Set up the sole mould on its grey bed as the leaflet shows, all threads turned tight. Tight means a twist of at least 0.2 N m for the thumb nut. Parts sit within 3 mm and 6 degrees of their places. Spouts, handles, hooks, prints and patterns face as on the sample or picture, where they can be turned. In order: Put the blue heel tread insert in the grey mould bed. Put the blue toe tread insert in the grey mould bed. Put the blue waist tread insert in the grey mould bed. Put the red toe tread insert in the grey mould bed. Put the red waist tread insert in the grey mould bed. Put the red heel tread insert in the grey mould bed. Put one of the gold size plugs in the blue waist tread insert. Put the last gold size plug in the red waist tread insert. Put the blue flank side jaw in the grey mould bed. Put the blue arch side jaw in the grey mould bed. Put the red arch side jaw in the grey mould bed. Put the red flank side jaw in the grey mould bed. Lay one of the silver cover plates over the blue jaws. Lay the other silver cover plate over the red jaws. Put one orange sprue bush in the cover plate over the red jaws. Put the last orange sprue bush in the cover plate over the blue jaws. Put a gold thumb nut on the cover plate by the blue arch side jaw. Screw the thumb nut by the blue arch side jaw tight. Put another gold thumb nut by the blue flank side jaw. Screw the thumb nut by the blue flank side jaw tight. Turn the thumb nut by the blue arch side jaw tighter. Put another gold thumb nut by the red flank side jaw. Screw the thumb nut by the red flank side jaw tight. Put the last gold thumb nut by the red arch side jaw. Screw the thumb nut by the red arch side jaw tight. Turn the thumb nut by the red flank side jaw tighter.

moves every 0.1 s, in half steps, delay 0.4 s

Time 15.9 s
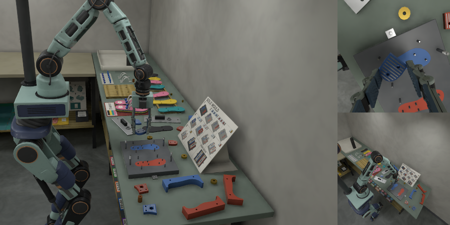C524 R479675590500600501600500506050e431535610

R491512486500520500500
R495516491498512501500
R499510496
R500504500499502498500
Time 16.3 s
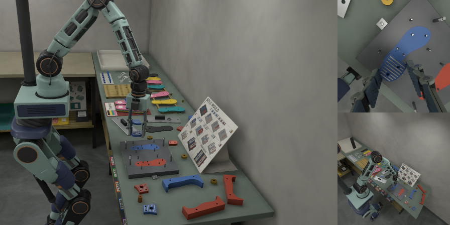C524 R475675584500600501596500473050e430535610

R500500500
hold
hold
hold
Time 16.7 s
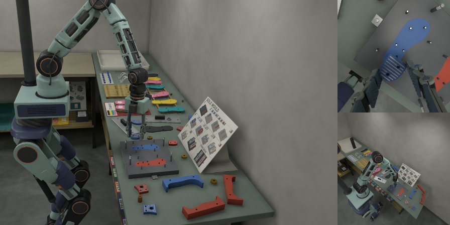C524 R474678582500600500594500465050e432536610

R501500502501500502500
R501500504503500501500
R501502504503500501500
R501506502
R500510500
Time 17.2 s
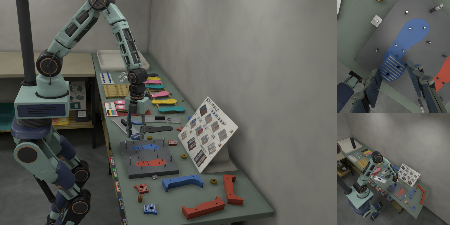C524 R474678582500600500594500465050e432536610

R498512501
R498510501
R500510500
R500510500
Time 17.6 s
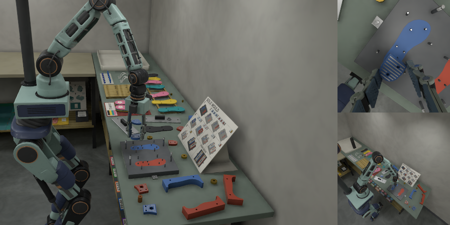C524 R475678583499600501594501465050e433537609

R500510500
R500510500
R500510500
R500510500
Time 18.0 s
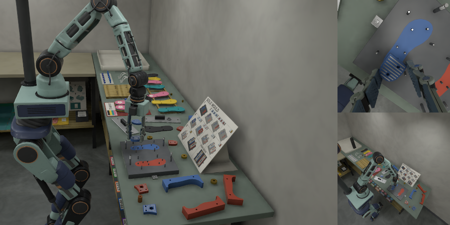C524 R475681583499600501594501465050e434538609

R500510500
R500510500
R500510500
R500510500
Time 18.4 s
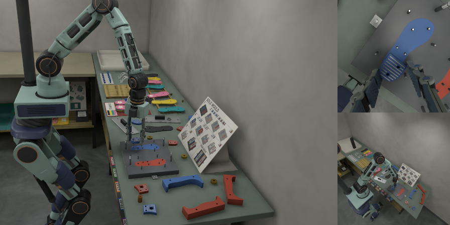C524 R475683583499600501594501465050e436539608

R500512500
R500512500
R500510500
R500510500
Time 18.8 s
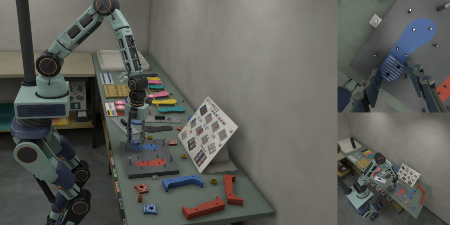C524 R475685583499600501594501465050e437540608

R500510500
R500510500
R499510498
R499510498
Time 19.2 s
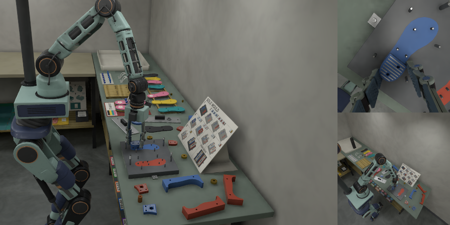C524 R475688583499600501594501465050e439542607

R498510501
R499510503
R498510501
R498508501
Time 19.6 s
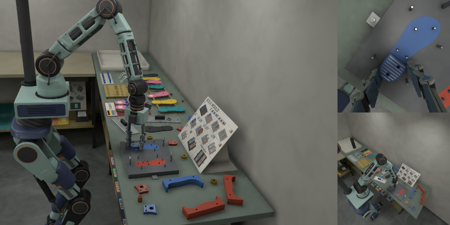C524 R475690583499600501594501465050e440543606

R500500500
hold
hold
hold
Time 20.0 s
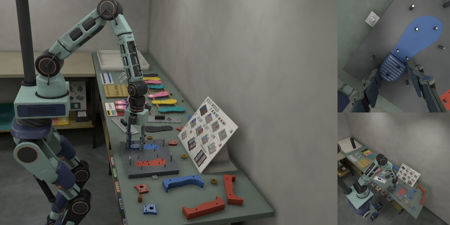C524 R475692583500600501594501465050e441544606

hold
hold
R498500501500500500510
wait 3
R500490500
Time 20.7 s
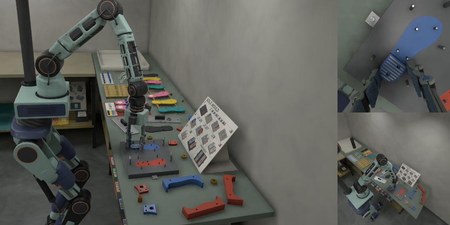C524 R475692583500600501594501465050e441544606

R500470500
R501450502500500500516
R501436502
R500438511
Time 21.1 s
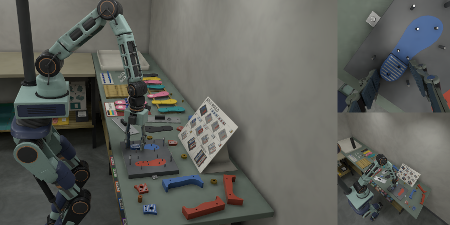C524 R474692583500600501594501465061e441544606

R499448528
R498462549
R497470571500502500500
R496472584
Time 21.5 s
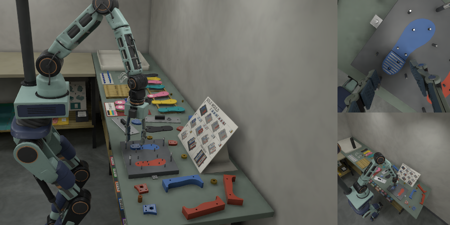C524 R474682583500600501594501465067e435538609

R494470591500502500500
R496470597
R494470598500502500500
R496470597
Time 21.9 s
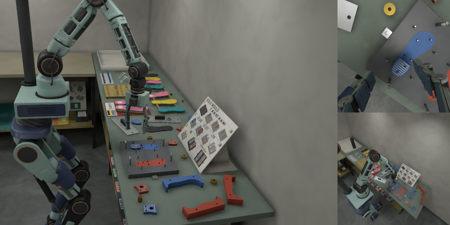C524 R474673593500600502593501464077e426533616

R496468597500502500500
R495470595
R495472589
R496474578500502500500
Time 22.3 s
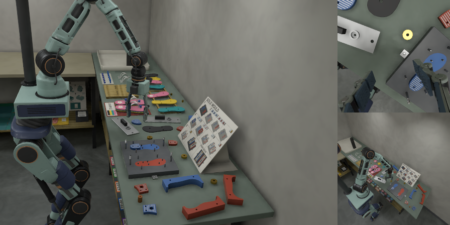C524 R473666614500600501593500463077e417529625

R495478565
R497484552
R499488539
R499492526
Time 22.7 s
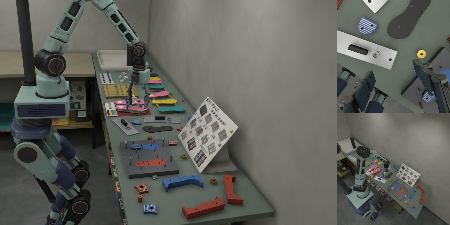C524 R471659634500600500593500462077e409528632

hold
R501500502
hold
hold
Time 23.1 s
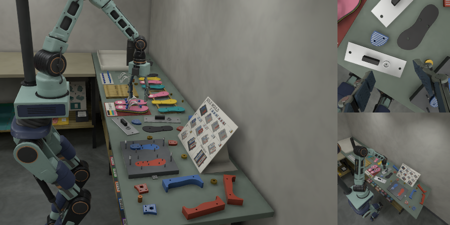C524 R471655646500600500592500461077e406528636

R498520513
R497540527
R496556537
R496564544500498500500
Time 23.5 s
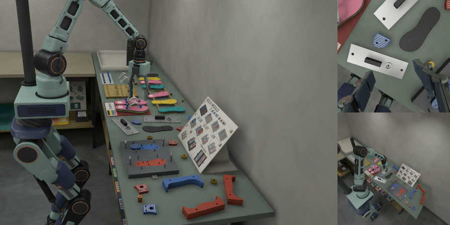C524 R471655647500600500592500461077e405528636

R496574548
R496578550
R497570535
R497562516502498499500
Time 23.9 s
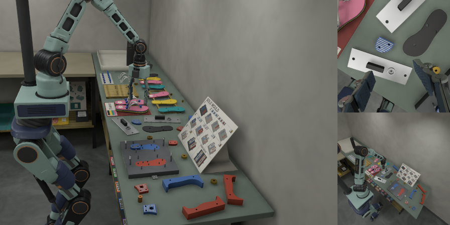C524 R470663652500600500592500461077e408531641

R499548504
R499534503
R500518500
hold
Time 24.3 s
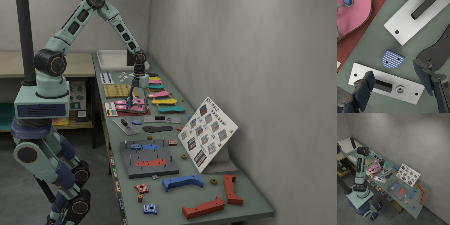C524 R469679662499600500592501462077e415541651

hold
hold
R497514499
R497532497499498498500
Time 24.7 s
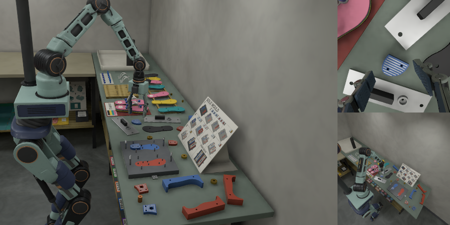C524 R469687663499600500593501463077e419546653

R499540498
R500536500500500500500
R500528500
R500522500
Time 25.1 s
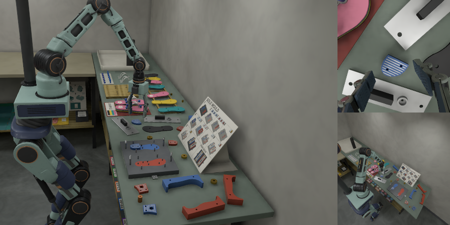C524 R469688662500600501593501463077e420546653

hold
hold
hold
R500500500500500500475
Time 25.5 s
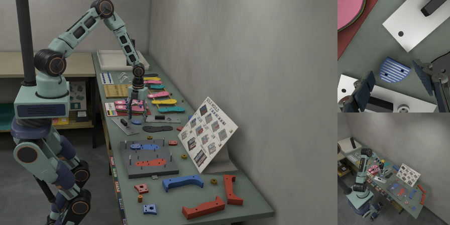C524 R469696662500600500593500463077e424551654

hold
hold
hold
hold
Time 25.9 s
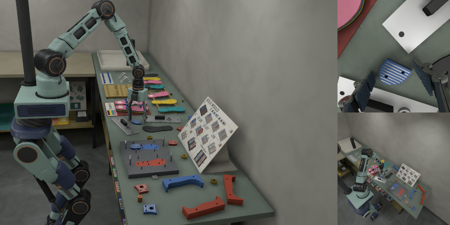C524 R469697662500600500593500463077e424552654

hold
hold
hold
R500478500
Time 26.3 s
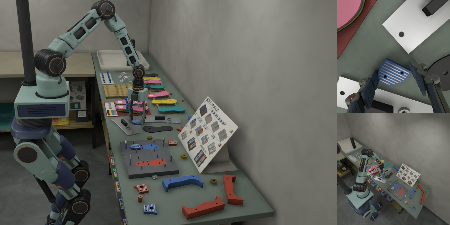C524 R469697662500600500593500463062e424552655

R499454498
R501436496500496500500
R502430495500492500500
R505436490498488501500
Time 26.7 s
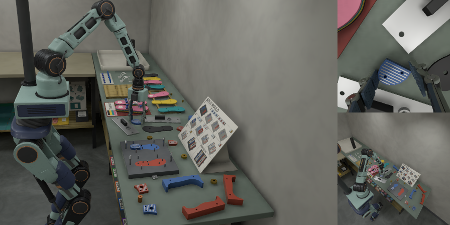C524 R469697662500600500593500463061e424552654

R507448483498482501500
R508468476500474500500
R511484471500466500500
R513496466498458501500
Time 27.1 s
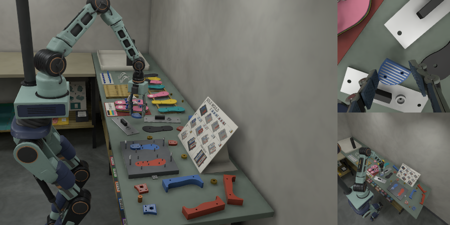C524 R469684661500600501594500466061e418544651

R516498461498452501500
R516500456501448502500
R516500454501446502500
R518500454500446500500
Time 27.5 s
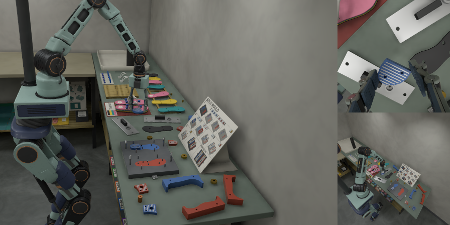C524 R471676656500600500599500485061e417538645

R518500454500446500500
R515500452500446500500
R517500452500444500500
R518500454498446501500
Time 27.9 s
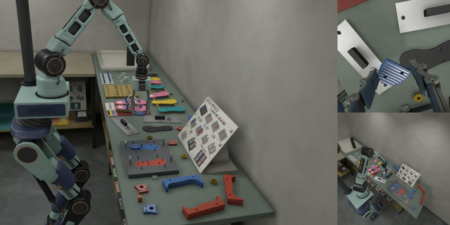C524 R474676647500600500597500523061e422537637

R518500454498444501500
R516500454500444500500
R517500452500444500500
R518502454500446500500
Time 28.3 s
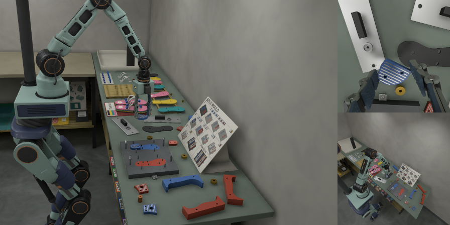C524 R478676637500600501580500561061e426536628

R518506454500446500500
R518508454500446500500
R518508454498444501500
R517508452498444501500
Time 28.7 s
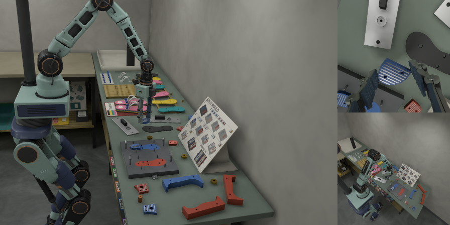C524 R482677627500600500547500588061e430536619

R517508452500444500500
R518508454500446500500
R516508454500444500500
R516508454500444500500
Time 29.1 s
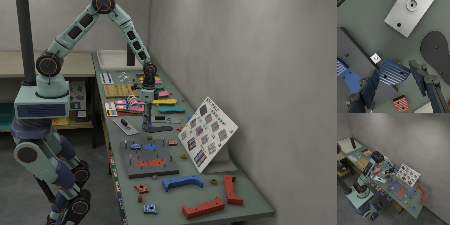C524 R486678617500600500508500600061e434538610

R518506454500446500500
R516508454500448500500
R516508456500448500500
R514506461498454501500
